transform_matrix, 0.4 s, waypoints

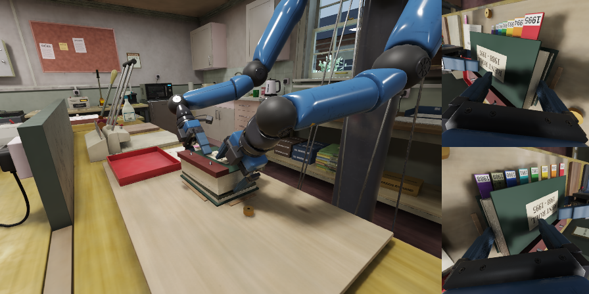R 537 -209 83, -1 68 -74, -1 74 68, 94. L 534 -52 90, 1 -67 -74, -2 74 -67, 94. Base. Camera 829 364 321, -52 -80 -30, -83 55 -3
right matrix: -1.000 -0.013 -0.013 0.537 -0.018 0.737 0.676 -0.209 0.001 0.676 -0.737 0.083; gripper: 0.094
left matrix: -1.000 -0.021 0.011 0.534 -0.023 0.742 -0.670 -0.052 0.006 -0.671 -0.742 0.090; gripper: 0.094
base: 0.000 0.000 0.000

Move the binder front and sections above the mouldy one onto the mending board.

right matrix: -1.000 -0.014 -0.012 0.537 -0.018 0.736 0.677 -0.199 -0.001 0.677 -0.736 0.090
left matrix: -1.000 -0.019 0.011 0.534 -0.021 0.737 -0.675 -0.059 0.005 -0.675 -0.737 0.092
